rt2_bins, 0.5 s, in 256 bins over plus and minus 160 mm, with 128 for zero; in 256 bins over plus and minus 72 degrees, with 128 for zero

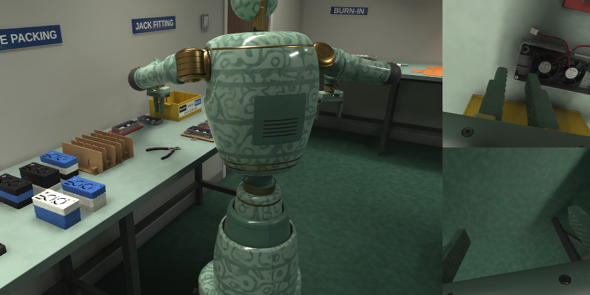R 324 -473 65, 0 0 -100, 0 100 0, 110. L 598 302 73, -1 0 -100, 73 68 -1, 22. Base. Camera -1173 489 607, 89 -25 -38, -27 -96 0

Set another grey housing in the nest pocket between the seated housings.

0 128 128 128 128 128 128 0 130 127 95 128 128 127 214 128 128 128
